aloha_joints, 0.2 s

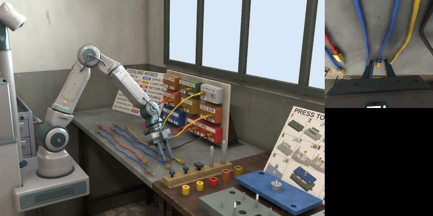R joints -7 24 -32 120 -34 26 87, 478 -260 15, 10 -52 -85, 98 19 0, 30. Torso joints 379. Base. Camera -266 -1459 611, 50 83 -25, 86 -51 0
[-0.122, 0.415, -0.562, 2.091, -0.595, 0.454, 1.518, 0.27, 0.379, 0.000, 0.000, 0.000]

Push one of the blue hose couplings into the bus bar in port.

[-0.121, 0.416, -0.562, 2.094, -0.597, 0.449, 1.515, 0.27, 0.379, 0.000, 0.000, 0.000]
